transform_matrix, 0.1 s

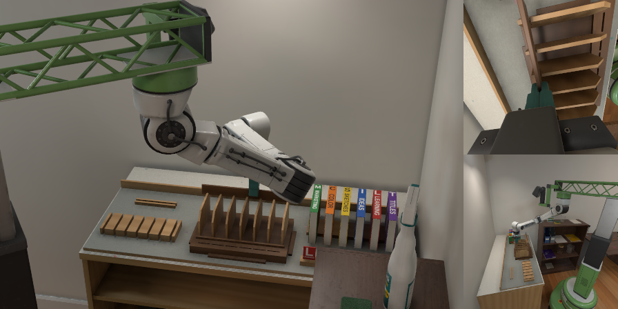R 711 294 141, 0 0 -100, -61 -79 0, 5. Base. Camera -151 -1291 1260, 39 79 -48, 89 -45 0
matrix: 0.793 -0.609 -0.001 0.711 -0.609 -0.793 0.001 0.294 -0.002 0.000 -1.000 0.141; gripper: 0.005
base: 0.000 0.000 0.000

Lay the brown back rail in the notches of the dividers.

matrix: 0.793 -0.609 0.000 0.711 -0.609 -0.793 0.001 0.294 -0.001 -0.001 -1.000 0.139; gripper: 0.000
